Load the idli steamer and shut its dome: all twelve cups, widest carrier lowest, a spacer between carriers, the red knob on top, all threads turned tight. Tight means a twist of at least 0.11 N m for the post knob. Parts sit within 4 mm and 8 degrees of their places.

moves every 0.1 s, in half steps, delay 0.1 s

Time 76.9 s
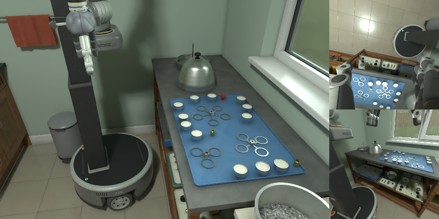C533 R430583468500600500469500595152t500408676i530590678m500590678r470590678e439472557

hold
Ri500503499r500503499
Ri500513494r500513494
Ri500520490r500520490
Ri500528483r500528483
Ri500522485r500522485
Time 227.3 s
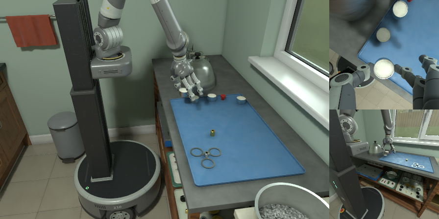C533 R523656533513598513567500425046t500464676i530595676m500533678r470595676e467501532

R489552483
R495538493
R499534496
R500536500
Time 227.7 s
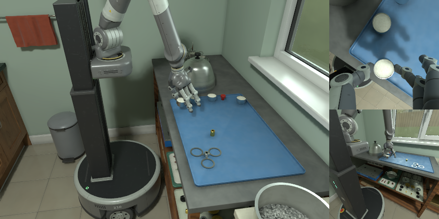C533 R522666530513598512567500426046t500464676i530595676m500533678r470595676e475507526

R501534502
R500526500
R499518498
R500510500
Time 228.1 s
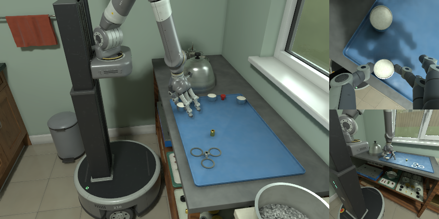C533 R522672530513598512567500426046t500464676i530595676m500533678r470595676e479511523

hold
hold
R498502501
hold
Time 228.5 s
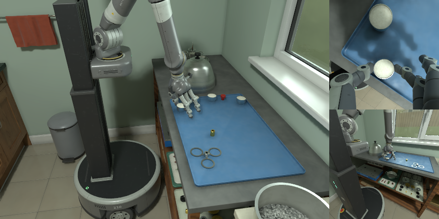C533 R522672530513598511567500426046t500464676i530595676m500533678r470595676e480511523

Rt500508498m500488497r500499500
Rt500503499m500496499r500499500
R500502500t500499500m500501500r500501500
R500500500t500498500m500502500r500501500
R502494499t500497500m500503500
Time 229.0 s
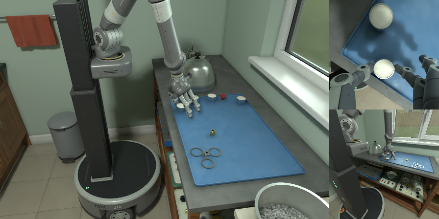C533 R522673531513598511567500426049t500463676i530595676m500535678r470595676e480511523

R500486500t500496500m500504500
R501476502t500488500i500514493m500511500r500514492
R507458512i500517491r500519489
R512444527t500492500i500517490m500508500r500520488
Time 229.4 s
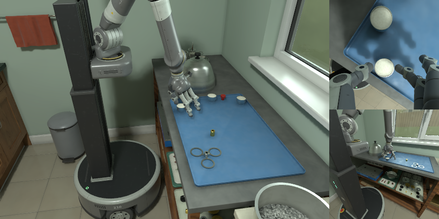C533 R522669531513598512567500426063t500456676i530601673m500542678r470602673e476507526

R519444557i500516489r500516489
R524452581i500513490r500511492
R522454592i500510492e478476562
R514452593r500503497e471474558
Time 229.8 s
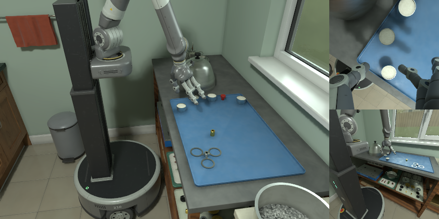C533 R526657545513599511567500426073t500451676i530620660m500547678r470622659e471500540

R505448592r500503497
R503446593
R500446592i500501499r500504496
R498446591502498499500
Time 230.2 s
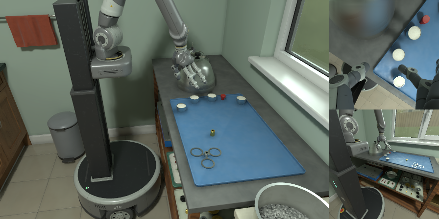C533 R527645565513599511567499426073t500451676i530624658m500547678r470622660e461495553

R496446591502494499500
R497448593503492501500r500503497
R499452594501490502500
R501454594500488500500
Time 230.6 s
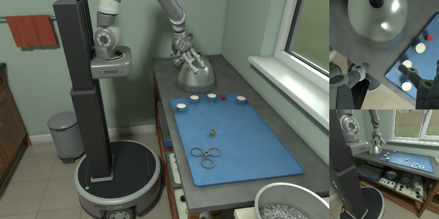C533 R526633586513598512570500429073t500451676i530625657m500547678r470621660e453492559

R502456597502486499500r500503497
R504462597503486501500
R508468600501486502500
R511474603500486500500r500503497
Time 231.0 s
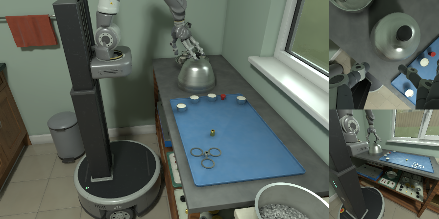C533 R527624607511599513577500436073t500451676i530625657m500547678r470620661e453492563

R515480603502484499500
R519486602503484501500r500503497
R524494602503486501500r500503497
R527502605502486499500r500503497
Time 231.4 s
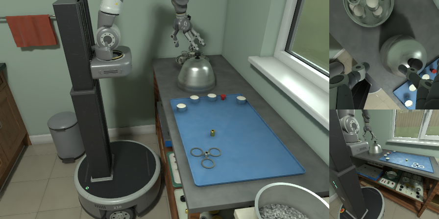C533 R530620630509599514584500445073t500451676i530625657m500547678r470618663e463496570

R530508602500486500500r500503497e565534537
R533514599500486500500e567540541
R540522596502488499500r500505496e565546548
R540528596502490499500e561552554
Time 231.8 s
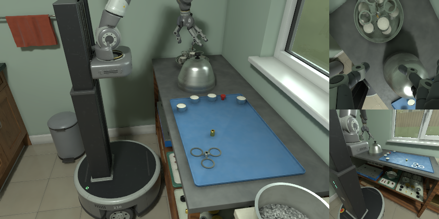C533 R537622653507599515589500455073t500451676i530625657m500547678r470616665e478505580

R543534591501492497500r500505496e557556555
R544540584r500505496
R543540574504498499500r500504496
R536538561
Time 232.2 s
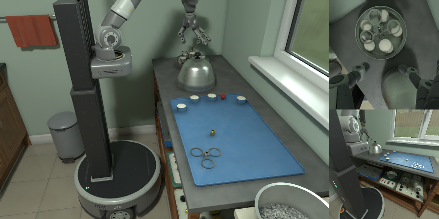C533 R546630672506599515591500459073t500451676i530625657m500547678r470621660e490519593

R526530540r500504496
R515522522r500503497
R509510507
hold
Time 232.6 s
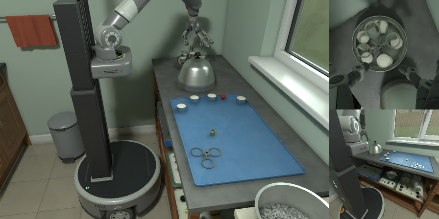C533 R551637681506598516591501459073t500451676i530625657m500547678r470620661e493525598

R499500498r500503497
hold
Rr500503497
Rr500503497
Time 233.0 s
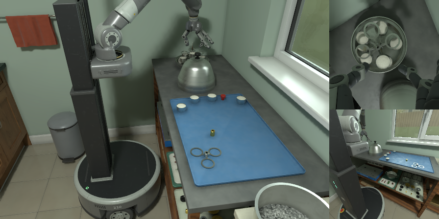C533 R551637681507598516591500459073t500451676i530625657m500547678r470618663e493525598

R500516500t500505500m500495500r500506494
R499546498
R499562498t500505500m500495500
R500554500t500505500m500495500
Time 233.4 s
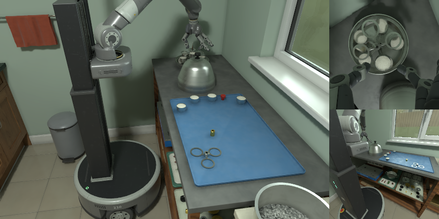C533 R551645680507598516591501459065t500454676i530625657m500543678r470618662e495528599

R498540501t500505500m500495500
R497528499t500505500m500495500
R499516498t500505500m500495500
R499506498t500505500m500495500
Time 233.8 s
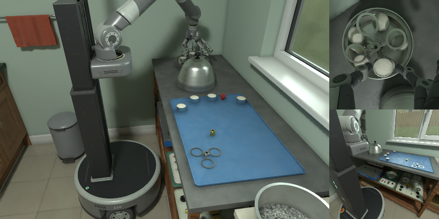C533 R551652680507598516591500459053t500460676i530625657m500537678r470619662e497531601

Rt500505500m500495500
R500500500t500506500m500495500
Rt500501500m500499500
Rt500504499i500498502m500493498r500505496
Rt500507498i500493506m500487497r500501499
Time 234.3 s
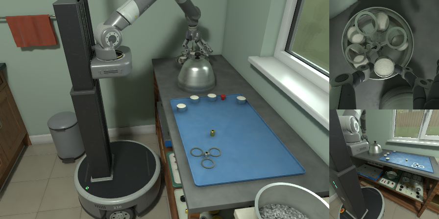C533 R551652680507598517591500459049t500463676i530625657m500535678r470619662e497531601

Rt500510497i500493506m500484496r500496503
Ri500492506r500492506
R500498500t500511497i500492506m500484496r500493505
R500494500t500510498i500492506r500497502
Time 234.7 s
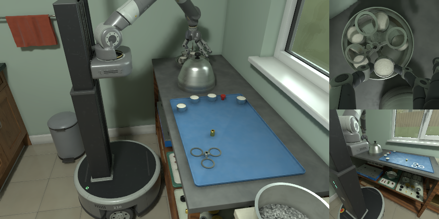C533 R551652680507598516591500459046t500464676i530615664m500533678r470609670e497531601

R500492500i500492505r500499500
R500490500i500492505
R500486500i500492505
R500482500i500492505r500504497
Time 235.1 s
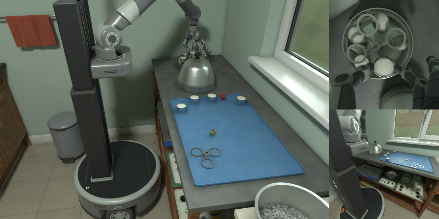C533 R551650680507598517591500459046t500464676i530607670m500533678r470603673e496530601

R500480500i500492504
R500478500
R500470496i500496502
R499460492i500496502
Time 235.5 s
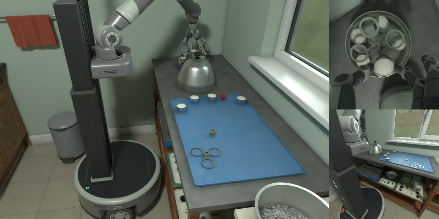C533 R551646680507598517591500459046t500464676i530598675m500533678r470602674e495528599

R493450475
R485442450
R481440426
R479444416e466440432
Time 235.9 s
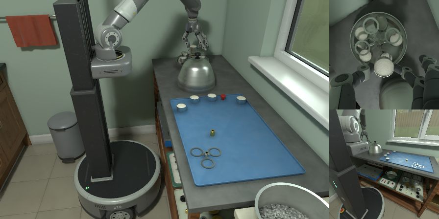C533 R548633670507598517591500459046t500464676i530595677m500533678r470602674e489517591

R478450412e463446431
R476456409
R475460405
R477466404
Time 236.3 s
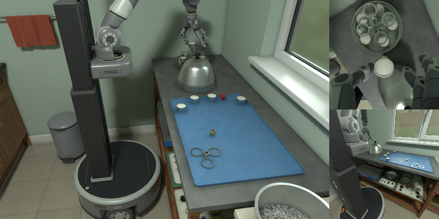C533 R544624653508598517591500459046t500464676i530595677m500533678r470602674e479505576

R478474401
R478480401
R477484400
R477490400
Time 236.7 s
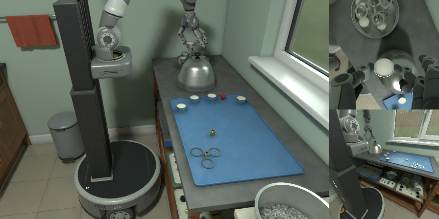C533 R539618631508598517591500459046t500464676i530595677m500533678r470602674e467497566

R478496397
R480502396
R481510398
R482516400
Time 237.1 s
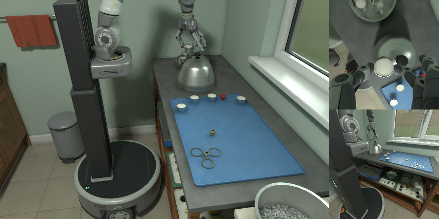C533 R534618609508598517591500459046t500464676i530595677m500533678r470602674e456493560

R482520402
R484524401
R486530401
R487534402
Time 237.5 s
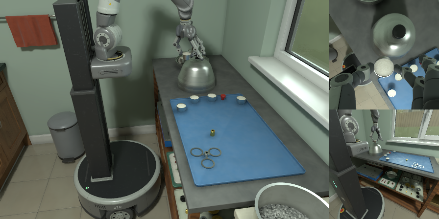C533 R531624584507598517591500459046t500464676i530595677m500533678r470602674e452492556

R487538404
R488540406
R491542407
R491544407e526510460
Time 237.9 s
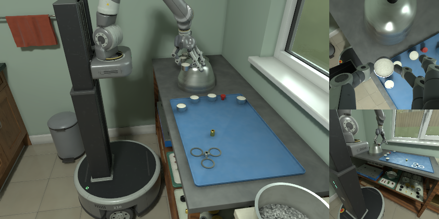C533 R528633563507598517591501459046t500464676i530595677m500533678r470602674e455493551

R493544407
R494544406
R495546408
R495546408
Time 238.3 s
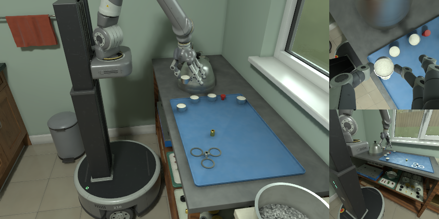C533 R527642545507598517591501459046t500464676i530595677m500533678r470602674e462497540

R495544408
R496544405
R499542406
R498542409
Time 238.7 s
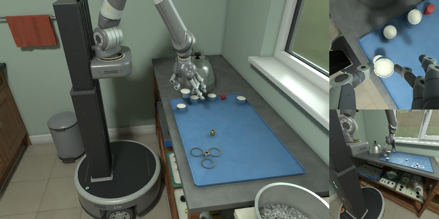C533 R527652524507598517591501459046t500464676i530595677m500533678r470602674e469503527

R498540415
R498536428497500499500
R500532449
R500528472
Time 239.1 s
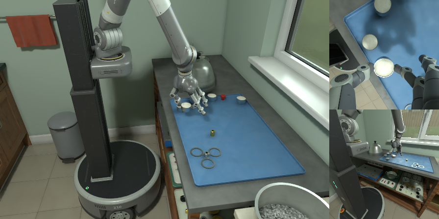C533 R526661507507598517591500459046t500464676i530595677m500533678r470602674e473510516

R500528489
R501532497
R500534500
R498532501
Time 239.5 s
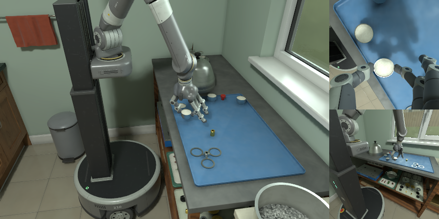C533 R527668504507598516591500459046t500464676i530595677m500533678r470602674e476515512

R500522500
R501514502
R500506500
R498504501
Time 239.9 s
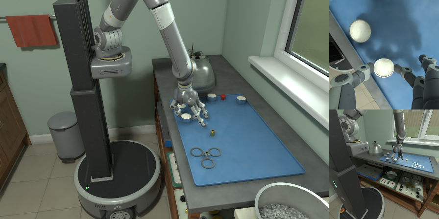C533 R527672505507598516591500459046t500464676i530595677m500533678r470602674e478517511

hold
hold
hold
R500500500
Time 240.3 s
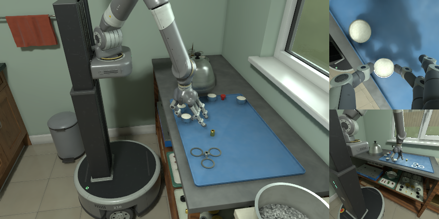C533 R527672505508598516591500459046t500464676i530595677m500533678r470602674e478517511

hold
hold
hold
R500500500
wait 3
R500502500t500507499m500489498r500504497
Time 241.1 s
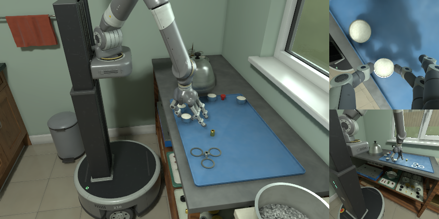C533 R527672505507598516591500459046t500464676i530595677m500533678r470602674e478517511

Rt500502500m500497500r500502499
R500500500t500499500m500501500r500501500
R500496500t500498500m500502500
R500488500t500497500m500503500
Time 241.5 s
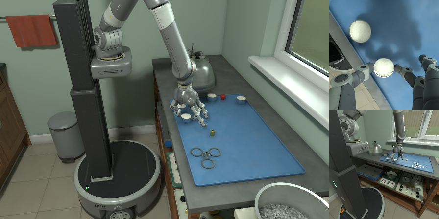C533 R527672505507598516591500459050t500462676i530595677m500535678r470601674e478517511

R499476503t500496500i500502499m500504500r500502499
R500454511t500494500i500516491m500507500r500512492
R502436523i500520488
R508430548i500519488r500515489
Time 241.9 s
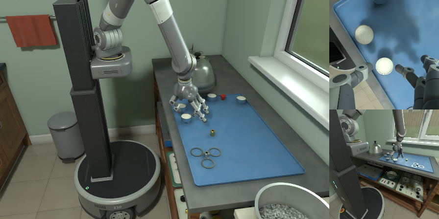C533 R527662507508598516591499459061t500457676i530607670m500541678r470609670e473510517

R509434574i500514490r500510492
R509438586i500510492
R510442590i500508494r500507494
R511446592502496499500r500507494
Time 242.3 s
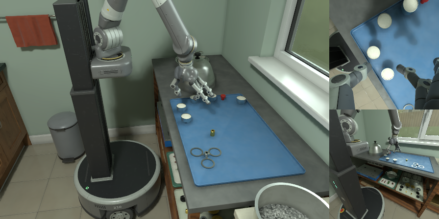C533 R529648525508598516591499459063t500456676i530622659m500542678r470619662e467501532

R512450594502490499500
R512452594503488501500
R512454594504486500500
R513456596504482499500
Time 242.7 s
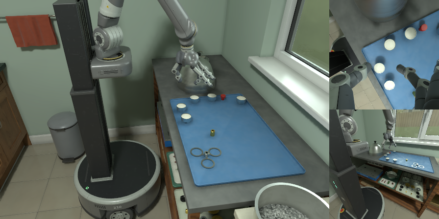C533 R531637546507598517595499467063t500456676i530625657m500542678r470624657e461496543

R513456596504482499500
R515458597504480500500
R516460599504478500500
R516462599504478500500
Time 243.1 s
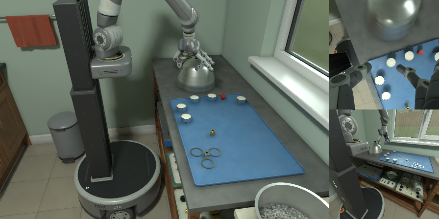C533 R534627570504598520599499484063t500456676i530624657m500542678r470624657e458494550

R514464599504478500500
R512468600504478500500
R514470599504478500500
R517472603506476500500
